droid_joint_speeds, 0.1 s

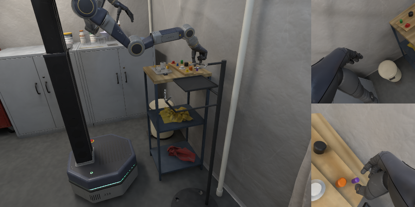R joints -8 52 17 46 2 -63 -25, 703 -149 903, 0 0 -100, 95 30 0, 15, tips 15 25 124, 15 68 125, 6 43 75, -10 40 66, -21 39 59. L joints -96 -66 142 126 78 -112 21, 343 347 1157, 0 0 -100, -100 0 0, 96, tips 15 12 123, 21 -106 124, 4 -106 125, -13 -107 122, -28 -104 102. Torso joints 635. Base. Camera 102 -1210 1231, 25 86 -45, 95 -30 -4

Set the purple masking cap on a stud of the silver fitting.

[0.03, -0.05, 0.01, -0.14, 0.04, 0.18, -0.06, 0.86, -0.001, 0.021, 0.000, -0.001, -0.016, -0.001, 0.000, 0.000, 0.000, 0.000, 0.000, 0.000, 0.000, 0.000, 0.000, 0.00, 0.00, 0.00, 0.00, 0.00, 0.00, 0.00, 0.00, 0.000, 0.000, 0.000, 0.000, 0.000, 0.000, 0.000, 0.000, 0.000, 0.000, 0.000, 0.000, 0.000, 0.000, 0.000, 0.000, 0.000, 0.000, 0.00]
